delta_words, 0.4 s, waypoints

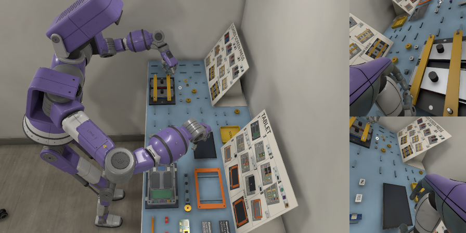R 104 989 764, 0 100 0, 49 0 87, 36, tips 15 11 112, 15 82 114, 6 43 74, -10 40 66. L -36 1061 1317, -7 100 3, -73 -7 68, 5, tips 17 -32 107, 18 -59 108, 7 -44 68, -10 -41 60. Base. Camera 1112, 0 74 68, 100 0 0

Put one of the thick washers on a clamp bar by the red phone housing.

R right 0t500500500i499500499m500500500r500500499 L down 5 tipaway 1 tipleft 1 close 4t500498498i501504498m500500500r500500499 B500500500
